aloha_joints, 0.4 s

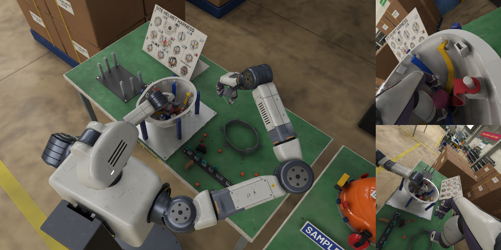R joints 100 47 -75 94 107 -76 -13, 547 -150 1207, 0 0 -100, 45 89 0, 32, tips 15 23 124, 23 70 125, 7 71 125, -10 40 66, -21 39 59. L joints 30 13 -29 90 1 -82 42, 625 161 847, 1 -1 -100, -96 -26 0, 40, tips 15 -18 124, 24 -72 125, 6 -74 125, -10 -43 56, -22 -41 51. Torso joints 729. Base. Camera -177 -377 2113, 50 27 -83, 47 -88 0
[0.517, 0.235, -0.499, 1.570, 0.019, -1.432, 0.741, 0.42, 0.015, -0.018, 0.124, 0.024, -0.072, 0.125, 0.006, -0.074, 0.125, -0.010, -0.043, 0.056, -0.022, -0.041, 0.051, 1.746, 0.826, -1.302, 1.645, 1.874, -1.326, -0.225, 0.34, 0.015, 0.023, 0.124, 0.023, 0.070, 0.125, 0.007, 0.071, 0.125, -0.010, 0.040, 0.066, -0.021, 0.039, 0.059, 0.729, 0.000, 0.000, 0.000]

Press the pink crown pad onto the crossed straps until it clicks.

[0.519, 0.235, -0.498, 1.572, 0.025, -1.449, 0.735, 0.26, 0.018, -0.055, 0.113, 0.022, -0.054, 0.120, 0.006, -0.056, 0.119, -0.010, -0.043, 0.055, -0.021, -0.041, 0.051, 1.748, 0.823, -1.302, 1.640, 1.875, -1.329, -0.226, 0.34, 0.016, 0.024, 0.124, 0.023, 0.070, 0.125, 0.006, 0.071, 0.125, -0.010, 0.040, 0.066, -0.021, 0.039, 0.059, 0.728, 0.000, 0.000, 0.000]
